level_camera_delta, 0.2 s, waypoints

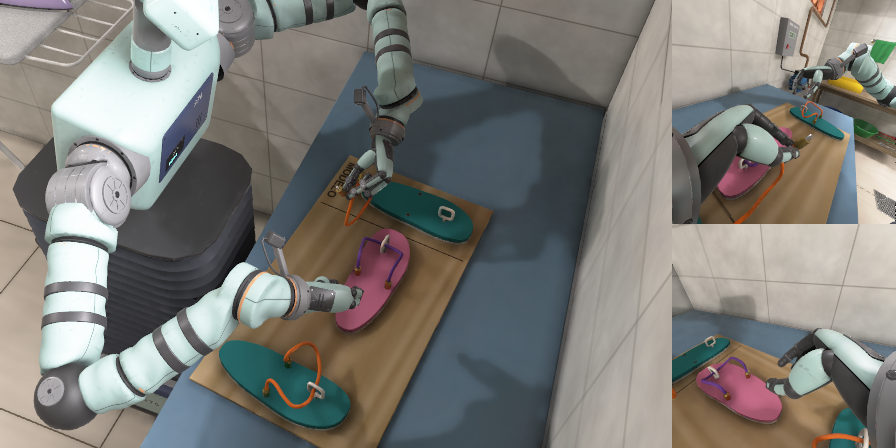R 38 915 610, 24 71 67, 94 0 -33, 12, tips 13 22 104, 13 57 106, 5 37 62. L 50 919 817, -73 55 -41, -49 -1 87, 0, tips 14 -32 105, 14 -46 106, 5 -37 58. Base. Camera 1874, 2 78 63, 100 -3 0

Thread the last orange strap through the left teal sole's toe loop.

R500500500500500500499t500500500i500500500m500500500 L531471520498509502500t499491497i502513495m500500501 B500500500
